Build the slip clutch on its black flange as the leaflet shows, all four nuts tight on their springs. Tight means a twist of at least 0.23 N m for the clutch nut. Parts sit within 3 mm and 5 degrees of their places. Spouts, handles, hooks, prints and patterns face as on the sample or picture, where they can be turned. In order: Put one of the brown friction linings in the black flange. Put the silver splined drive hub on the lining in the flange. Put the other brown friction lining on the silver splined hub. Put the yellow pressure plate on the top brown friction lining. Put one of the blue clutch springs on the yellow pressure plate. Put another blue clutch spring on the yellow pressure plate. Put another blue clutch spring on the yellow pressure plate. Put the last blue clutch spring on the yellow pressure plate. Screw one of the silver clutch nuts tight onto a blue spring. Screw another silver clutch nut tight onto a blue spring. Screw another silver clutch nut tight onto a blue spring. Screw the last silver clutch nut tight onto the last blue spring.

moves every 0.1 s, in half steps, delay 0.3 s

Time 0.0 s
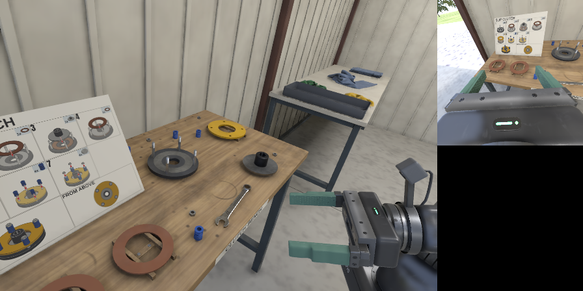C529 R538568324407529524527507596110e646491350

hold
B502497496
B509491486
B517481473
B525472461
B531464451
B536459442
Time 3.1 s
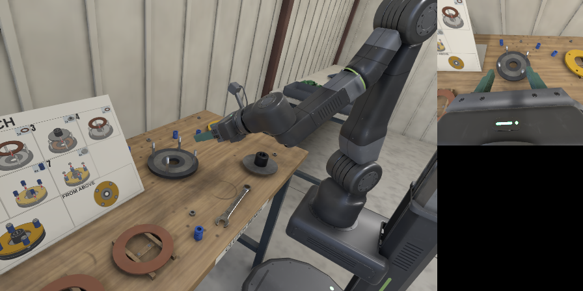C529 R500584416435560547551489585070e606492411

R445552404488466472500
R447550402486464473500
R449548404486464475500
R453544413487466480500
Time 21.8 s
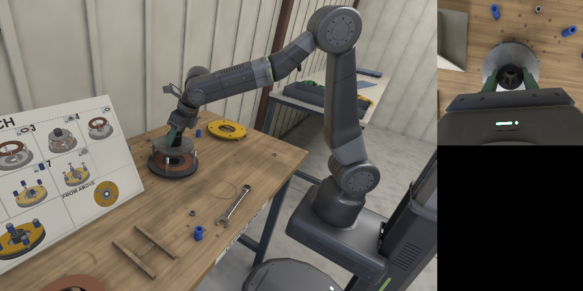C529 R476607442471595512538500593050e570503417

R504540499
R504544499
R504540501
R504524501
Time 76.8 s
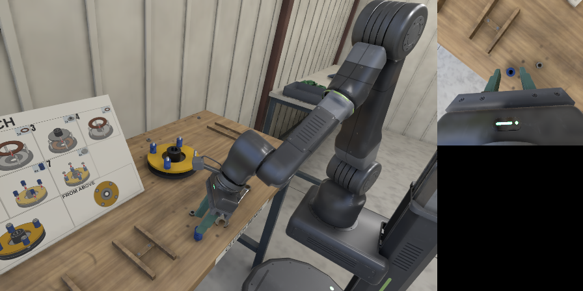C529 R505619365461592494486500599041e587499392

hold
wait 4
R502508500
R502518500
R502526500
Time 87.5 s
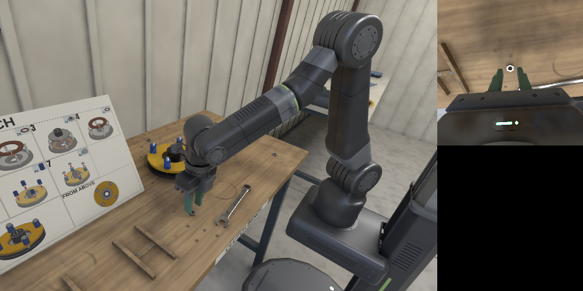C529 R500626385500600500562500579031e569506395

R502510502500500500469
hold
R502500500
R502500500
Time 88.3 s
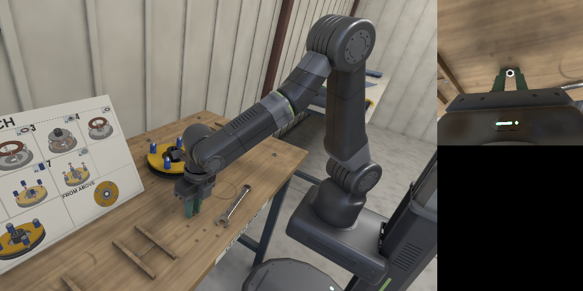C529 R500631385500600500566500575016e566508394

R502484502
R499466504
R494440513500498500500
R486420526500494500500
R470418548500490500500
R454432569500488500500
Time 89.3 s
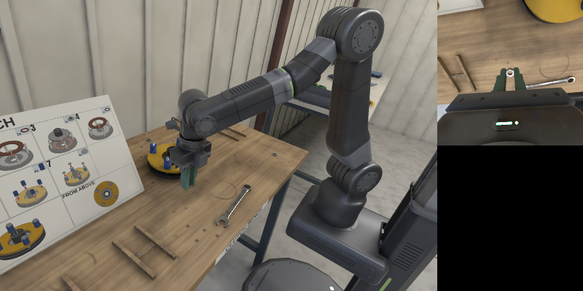C529 R493611395500600499560501580016e571504401

R433496598500480502500
R435498599500480502500
R440498594502482500500
R446500584502484500500
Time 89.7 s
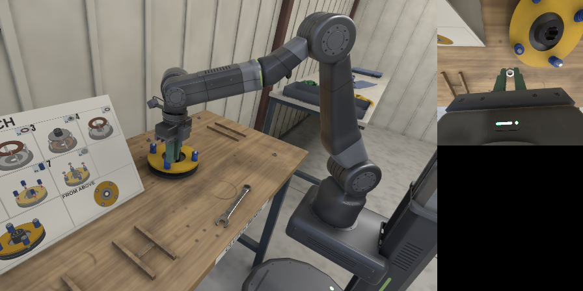C529 R480607413500600500549500587016e562509409

R454504568500486502500
R467508553500490502500
R480510533500494500500
R491512515
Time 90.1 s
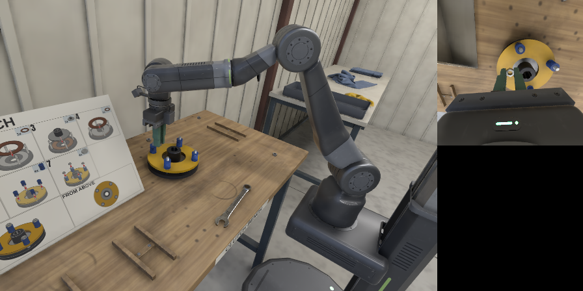C529 R464607437501600500535500594016e550518418

hold
R502500500
hold
hold
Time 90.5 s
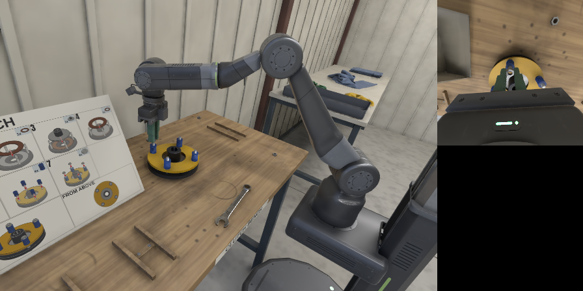C529 R459610445501600499530500595016e544523422

hold
hold
R504498501
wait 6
R504498499
R502500498
R502502500
R502504500
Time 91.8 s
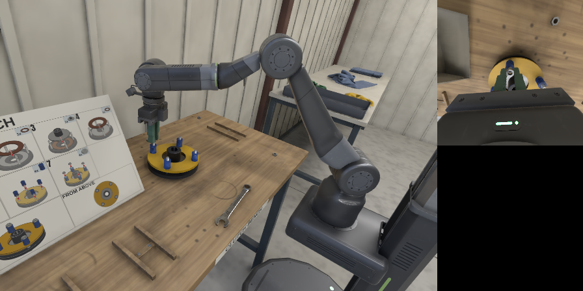C529 R459610445501600500530500595016e544523422

R504504501
R502506500
R502506500
R502504500
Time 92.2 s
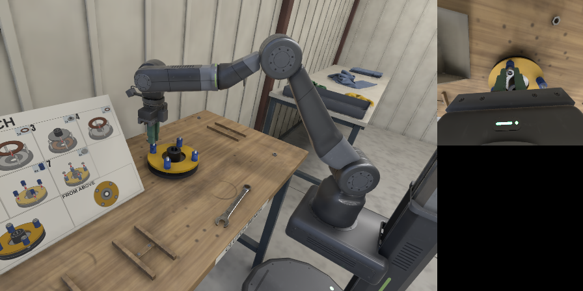C529 R459611444501600500530500595016e544523422

hold
hold
R502500500500546502500
R504500501500592502500
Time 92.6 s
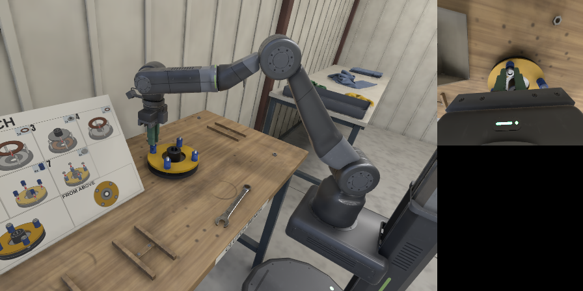C529 R459612445500600500530500595016e544524422

R504500501500606500500
R504500501500608500500
R504500501500610500500
R504500501500610500500
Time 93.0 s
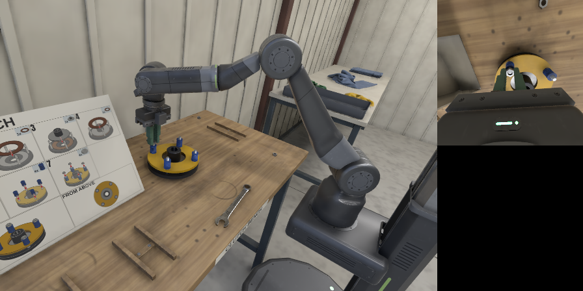C529 R459612445500600500560500580016e544523422

R504500501500610500500
R504500501500608498500
R504500501500608500500
R504500501500610500500
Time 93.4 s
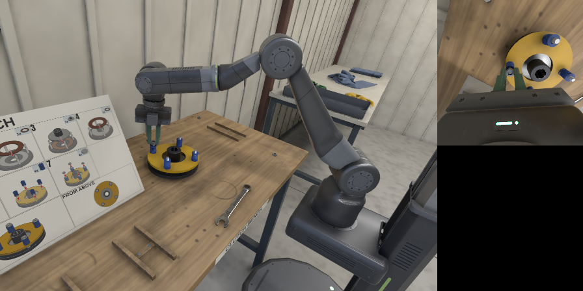C529 R459612445500600500600500499016e544523422

R504500501500610500500
R504500501500610500500
R504498501498610500500
R504498499498608500500
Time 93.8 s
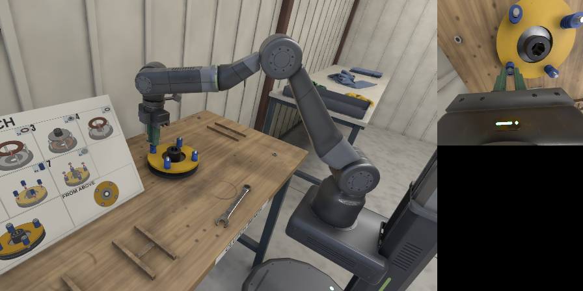C529 R459612445500600500574500433016e544523422

R504498499500608500500
R504498499500610500500
R504498499498610500500
R504498501498610500500
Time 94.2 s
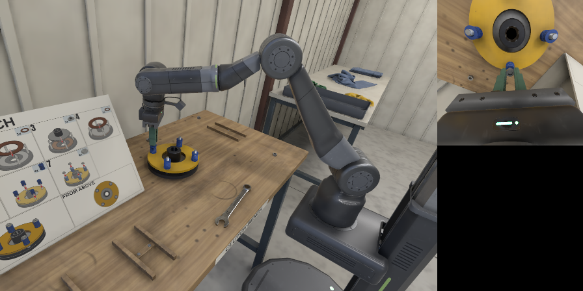C529 R459612445500600500500500400016e544523422

R504498501500610500500
R504498499500610500500
R504498499498608500500
R504498499498608500500
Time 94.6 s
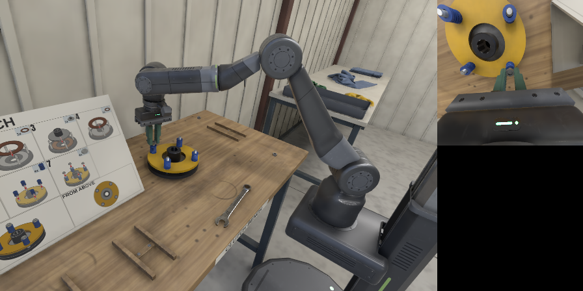C529 R459612445500600500419500441016e544523422

R504498501500610500500
R504498499500610500500
R504498499498610500500
R502498500498610500500
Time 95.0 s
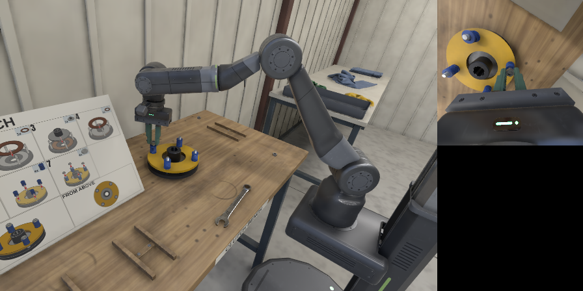C529 R459612445500600500402500520016e544523422

R504498501500608500500
R504498501500600500510
R504498499500564500509
hold
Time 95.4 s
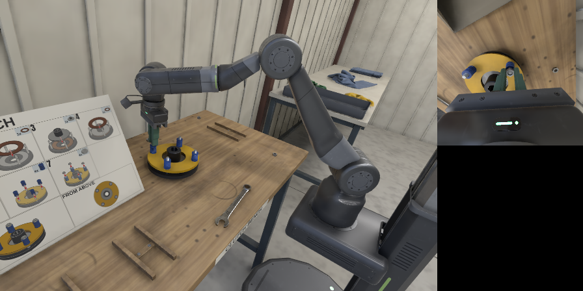C529 R459612445500600500450500586016e544523422

hold
R502496500500492500500
R500496502498452500500
R502498502500408500500
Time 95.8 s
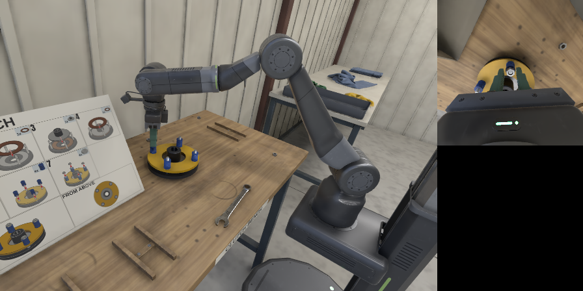C529 R459612444500600500486500599026e544523422

R504500501500388500500
R504498499500386500500
R502498500500386500500
R502498500500386500500
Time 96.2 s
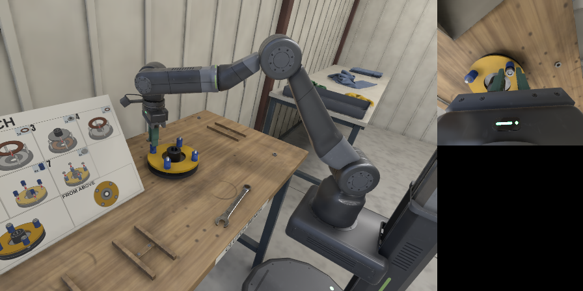C529 R459612445500600500442500582025e544523422

R504498501500386500500
R504498501500386500500
R502498500498386500500
R502498500498386500500
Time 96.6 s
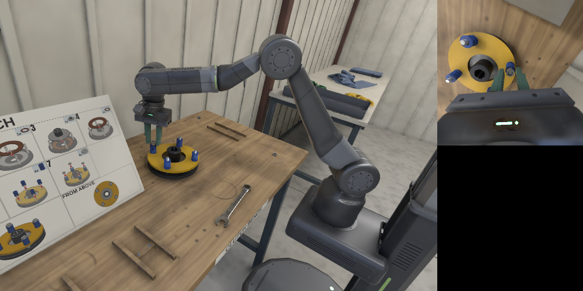C529 R459612444500600500400500509025e544523422

R504498501500384500500
R504498501500384502500
R502498500500386502500
R502498502500386500500
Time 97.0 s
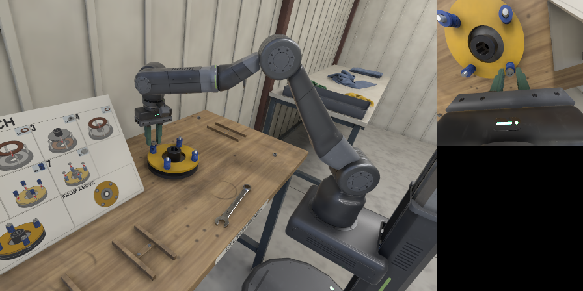C529 R459612444500600500429500429025e544524422

R502496500500386500500
R502498500500386500500
R504498501500386500500
R504498501500386500500
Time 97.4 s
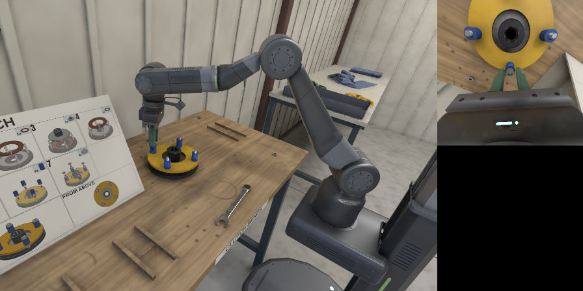C529 R459612445500600500509500400025e544523422

R502498500500386502500
R502498500500386502500
R502498500500386500500
R502498500500384500500
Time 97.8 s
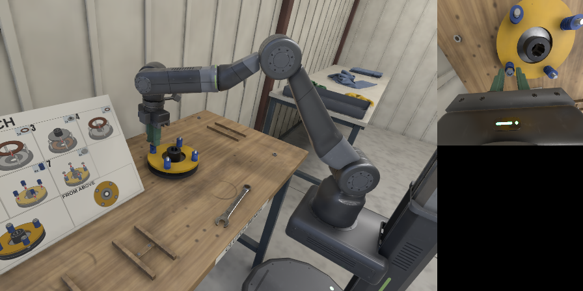C529 R459612445500600500582500443025e544523422

R502498500500384500500
R504498501500394502475
R504498501500434502500
hold
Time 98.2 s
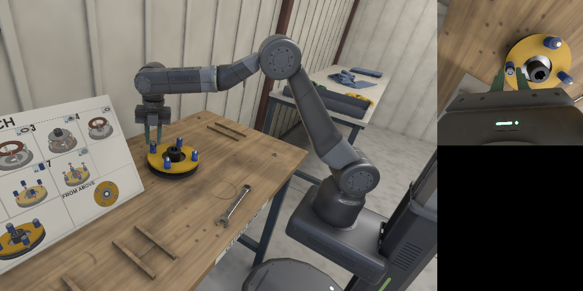C529 R459612444500600500599500516025e544524422

hold
R502498500500500500500
hold
hold
